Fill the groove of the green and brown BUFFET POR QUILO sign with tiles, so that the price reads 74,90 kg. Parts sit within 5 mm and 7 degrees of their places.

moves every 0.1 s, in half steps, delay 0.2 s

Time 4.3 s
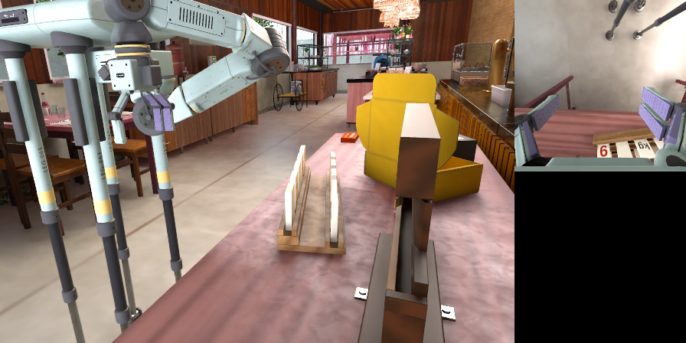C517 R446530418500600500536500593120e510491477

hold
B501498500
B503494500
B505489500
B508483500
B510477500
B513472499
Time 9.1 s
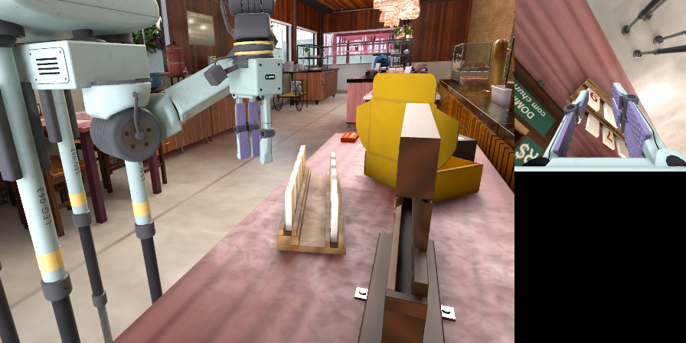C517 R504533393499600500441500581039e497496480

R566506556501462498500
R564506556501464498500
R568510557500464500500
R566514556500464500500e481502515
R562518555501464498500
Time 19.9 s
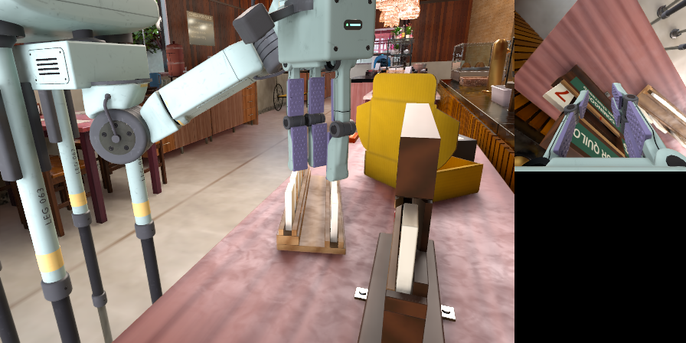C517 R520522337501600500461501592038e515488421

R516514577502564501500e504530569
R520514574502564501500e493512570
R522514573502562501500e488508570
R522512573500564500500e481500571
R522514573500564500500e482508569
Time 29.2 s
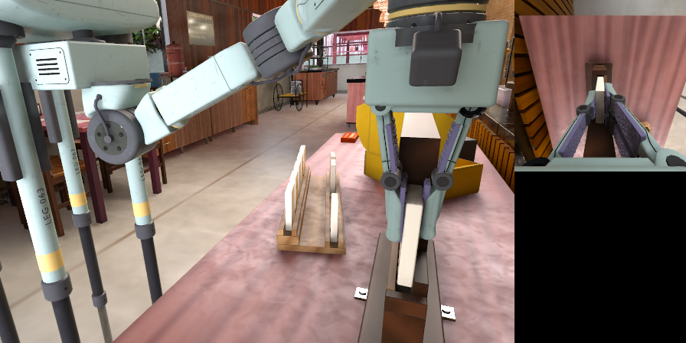C517 R536530317500600500408500540011e513490402

R500516500
R498512499
hold
R500502500
hold
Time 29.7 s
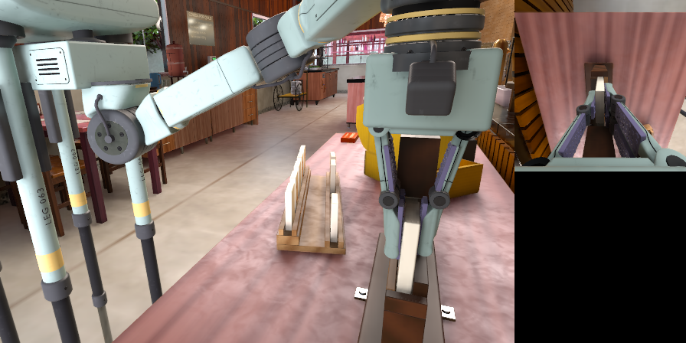C517 R536534317500600500408500540011e514492403

hold
hold
R500500500500500500527
hold
hold
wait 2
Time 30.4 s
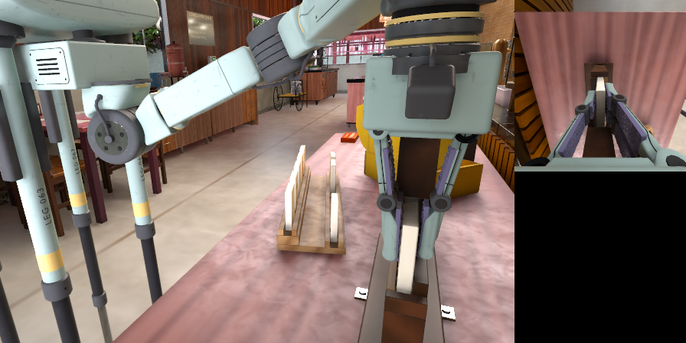C517 R536534317500600500408500540017e514492403

hold
hold
hold
R498492499
R499480497
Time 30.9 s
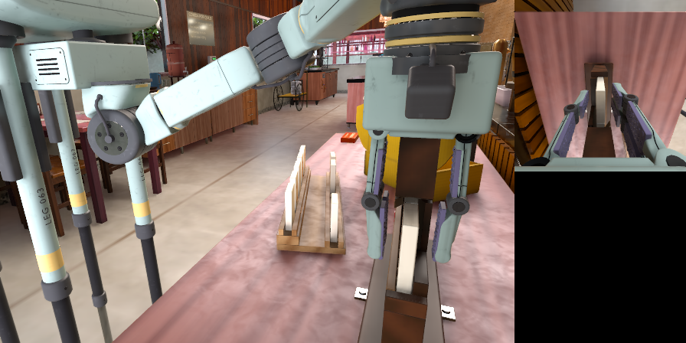C517 R536534317500600500408500540038e514492403

R497458496
R494436495e480468481
R475436501500498500500
R445454518501496498500
R425478539500496500500
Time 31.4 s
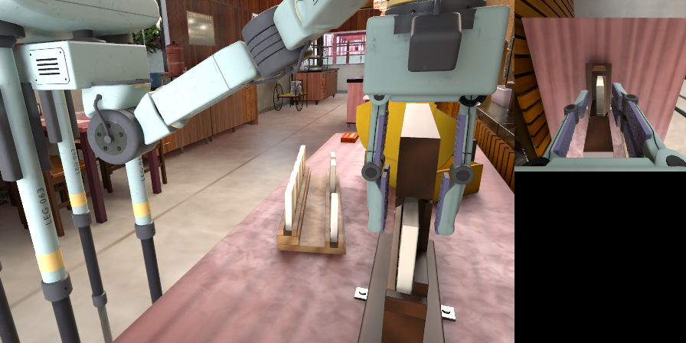C517 R535526316500600500408500540038e512488400

R424498561500494500500e501476580
R435512580502492501500e509494591
R455516594501492503500e517516597
R474518603501492503500e513520606
R488516612501492503500
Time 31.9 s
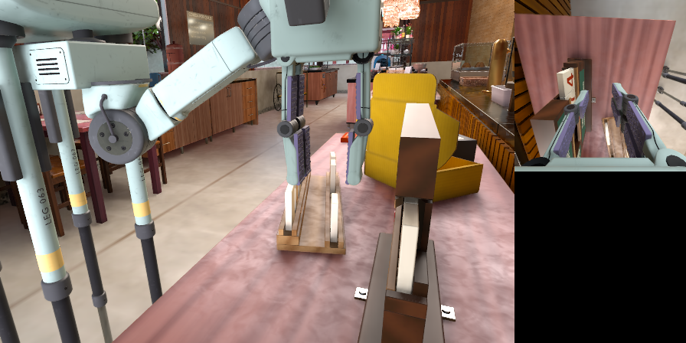C517 R518521329501600500406501535038e511482416

R497516612501492503500
R502518610501492503500
R504522611502492501500e471508610
R503524608502492501500e461506608
R503528608502492501500e462520606
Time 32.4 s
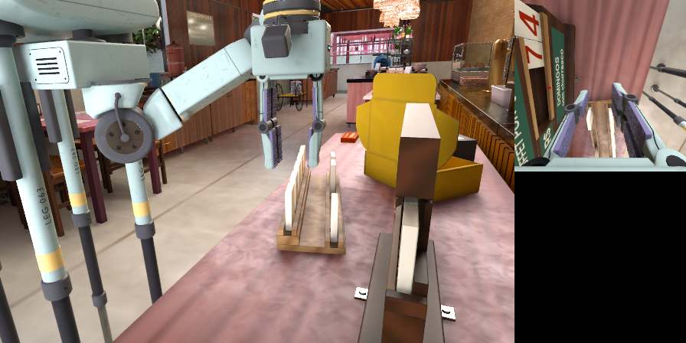C517 R515525357500600499404501528038e511487445

R505534605502492501500e465534596
R507544599502492501500e464542592
R505554580e468544576
R503554557502496501500
R501544530
